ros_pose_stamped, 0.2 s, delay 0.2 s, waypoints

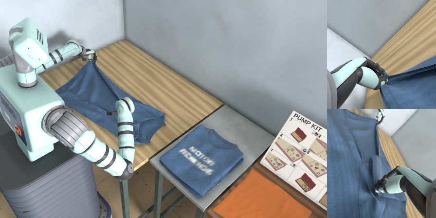R 422 -80 62, 1 0 -100, 74 67 0, 0, tips 13 36 106, 19 42 106, 6 42 107. L 577 458 65, 20 3 -98, -96 -18 -20, 0, tips 15 -36 102, 19 -49 105, 4 -46 105. Base. Camera -218 -955 1174, 52 50 -69, 72 -69 5
right_pose: {position: {x: 0.4224, y: -0.0800, z: 0.0620}, orientation: {x: 0.405, y: 0.914, z: 0.000, w: 0.003}}
right_gripper: {position: 0.0000}
right_thumb: {thumb_x: 0.0129, thumb_y: 0.0356, thumb_z: 0.1055}
right_index: {index_x: 0.0194, index_y: 0.0424, index_z: 0.1057}
right_middle: {middle_x: 0.0059, middle_y: 0.0419, middle_z: 0.1071}
left_pose: {position: {x: 0.5772, y: 0.4583, z: 0.0647}, orientation: {x: -0.765, y: 0.637, z: -0.065, w: 0.076}}
left_gripper: {position: 0.0000}
left_thumb: {thumb_x: 0.0146, thumb_y: -0.0359, thumb_z: 0.1025}
left_index: {index_x: 0.0193, index_y: -0.0485, index_z: 0.1047}
left_middle: {middle_x: 0.0038, middle_y: -0.0459, middle_z: 0.1045}
base: {forward: 0.0000, left: 0.0000, turn_left: 0.000}

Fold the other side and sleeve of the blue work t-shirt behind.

right_pose: {position: {x: 0.4153, y: -0.0818, z: 0.0637}, orientation: {x: 0.409, y: 0.912, z: -0.001, w: 0.003}}
right_gripper: {position: 0.0004}
right_thumb: {thumb_x: 0.0148, thumb_y: 0.0597, thumb_z: 0.0944}
right_index: {index_x: 0.0159, index_y: 0.0282, index_z: 0.0991}
right_middle: {middle_x: 0.0043, middle_y: 0.0316, middle_z: 0.1008}
left_pose: {position: {x: 0.5546, y: 0.4608, z: 0.0820}, orientation: {x: -0.761, y: 0.641, z: -0.065, w: 0.078}}
left_thumb: {thumb_x: 0.0151, thumb_y: -0.0498, thumb_z: 0.0964}
left_index: {index_x: 0.0173, index_y: -0.0375, index_z: 0.1003}
left_middle: {middle_x: 0.0033, middle_y: -0.0419, middle_z: 0.1025}
base: {forward: 0.0001, left: -0.0001, turn_left: -0.001}
